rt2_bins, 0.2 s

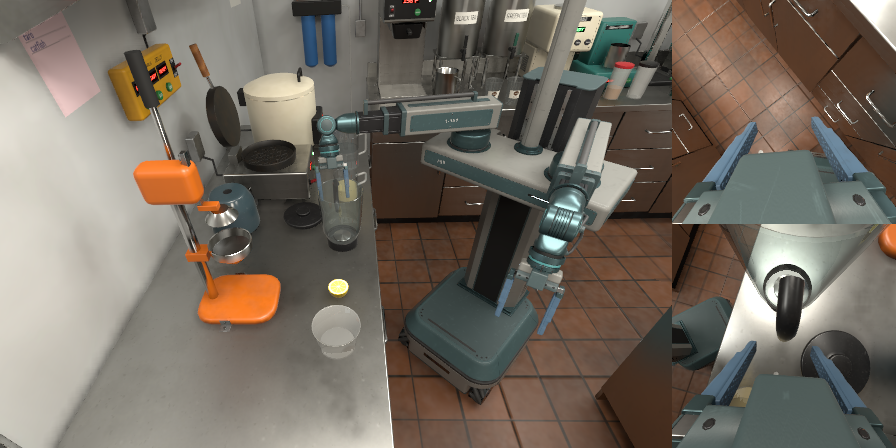R 495 -401 98, 22 34 -92, 83 -56 0, 80. L 550 275 97, 38 8 -92, 21 -98 0, 80. Camera 1173 368 796, -51 -59 -63, -72 69 -5

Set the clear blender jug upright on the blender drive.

0 139 143 129 128 128 126 128 128 128 128 128 128 128 0
